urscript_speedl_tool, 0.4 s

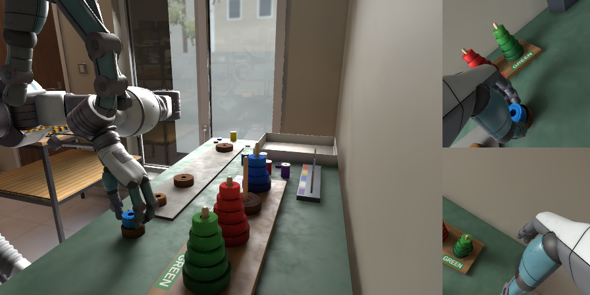R -174 32 315, 0 100 0, 94 0 -34, 119, tips 21 -14 152, 30 130 154, 6 130 155. L -219 348 600, 0 100 0, -88 0 48, 40, tips 22 -26 153, 30 -86 155, 6 -87 155. Base. Camera 1246, 0 29 96, 100 1 0

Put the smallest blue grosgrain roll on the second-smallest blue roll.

speedl(in_tool([0.000, 0.000, 0.000, 0.00, 0.00, 0.00]), a=5) # right
rq_move(0) # right
set_thumb([0.000, 0.000, 0.000]) # right
set_index([0.000, 0.000, 0.000]) # right
set_middle([0.000, 0.000, 0.000]) # right
speedl(in_tool([-0.010, -0.004, -0.033, 0.00, 0.00, 0.00]), a=5) # left
rq_move(206) # left
set_thumb([0.003, -0.017, -0.004]) # left
set_index([0.000, 0.010, -0.001]) # left
set_middle([0.000, 0.008, 0.000]) # left
set_base([0.000, 0.000, 0.000])
